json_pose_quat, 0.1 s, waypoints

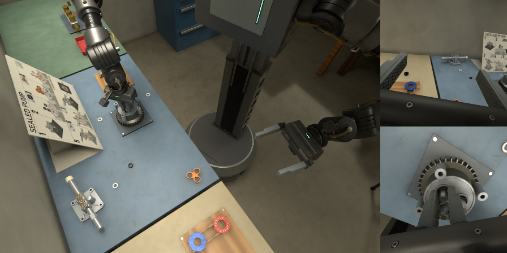R 511 -236 93, 0 0 -100, 39 -92 0, 15. L 456 332 304, 84 -54 -7, -55 -84 -5, 110. Base. Camera 811 323 868, -43 -32 -84, -61 79 1
{"right": {"position": [0.511, -0.236, 0.093], "rotation": [0.000, 0.980, 0.200, 0.002], "gripper": 0.015}, "left": {"position": [0.456, 0.332, 0.304], "rotation": [0.176, 0.695, -0.226, 0.659], "gripper": 0.110}, "base": [0.000, 0.000, 0.000]}

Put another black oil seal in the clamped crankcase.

{"right": {"position": [0.513, -0.235, 0.116], "rotation": [-0.002, 0.980, 0.200, 0.003]}, "left": {"position": [0.458, 0.331, 0.304], "rotation": [0.176, 0.696, -0.226, 0.659]}, "base": [-0.001, 0.000, 0.000]}
